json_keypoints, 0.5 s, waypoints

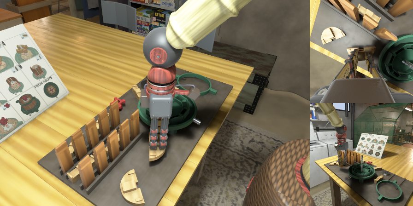R 455 211 83, 0 0 -100, 67 -74 0, 23. Camera 196 548 558, 49 -60 -63, -76 -64 2
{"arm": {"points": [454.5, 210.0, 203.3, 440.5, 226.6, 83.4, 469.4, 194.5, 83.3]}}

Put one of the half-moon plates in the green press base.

{"arm": {"points": [456.7, 102.0, 245.0, 450.5, 117.9, 125.1, 462.2, 86.3, 125.0]}}
